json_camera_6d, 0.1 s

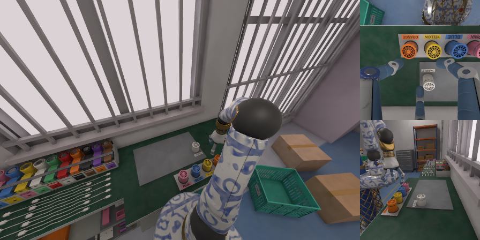R 225 177 753, 0 77 64, -100 -6 8, 74, tips 0 -46 146, 39 23 147, -39 23 146. Base. Camera 1549, 0 -77 -63
{"arm": {"position": [0.225, 0.177, 0.753], "rotation": [-0.099, 0.633, -0.768, -0.995, -0.062, 0.077], "gripper": 0.074, "thumb": [0.000, -0.046, 0.146], "index": [0.039, 0.023, 0.147], "middle": [-0.039, 0.023, 0.146]}, "base": [0.000, 0.000, 0.000]}

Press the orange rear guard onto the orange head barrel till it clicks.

{"done": true}
